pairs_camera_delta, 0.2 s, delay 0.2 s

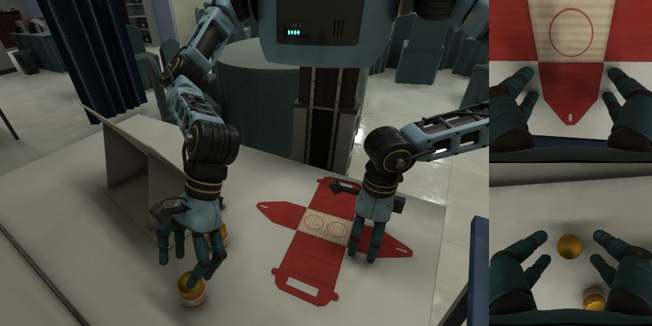R -102 178 466, -24 95 19, -78 -30 55, 56, tips 19 -36 131, 19 36 131, -19 36 131, -19 -36 131. L 268 159 590, 7 82 57, 48 -53 70, 92, tips 19 54 131, 19 -54 131, -19 -54 131, -19 54 131. Base. Camera 1277, -7 -82 -56

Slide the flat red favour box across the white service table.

R: position x=+0 y=+0 z=+0 grip=-1 index index_x=+0 index_y=+0 index_z=+0 middle middle_x=+0 middle_y=+0 middle_z=+0 ring ring_x=+0 ring_y=+0 ring_z=+0 | L: position x=+0 y=+3 z=+2 rotation rx=+0.1 ry=+0.0 rz=+0.0 grip=-11 thumb thumb_x=+0 thumb_y=-5 thumb_z=+0 index index_x=+0 index_y=+6 index_z=+0 middle middle_x=+0 middle_y=+6 middle_z=+0 ring ring_x=+0 ring_y=-6 ring_z=+0 | base forward=+0 left=+0 turn_left=+0.0
